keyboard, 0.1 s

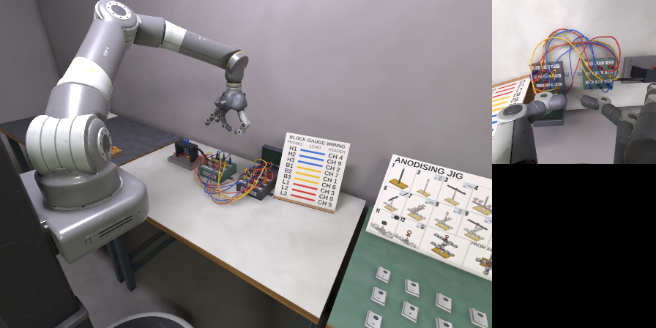R -37 405 1003, 0 100 0, -76 0 65, 22, tips 0 -23 158, 30 125 157, 0 22 160, -30 124 157. Camera 667, 2 49 87, 100 -4 0

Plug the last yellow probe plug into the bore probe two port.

esc
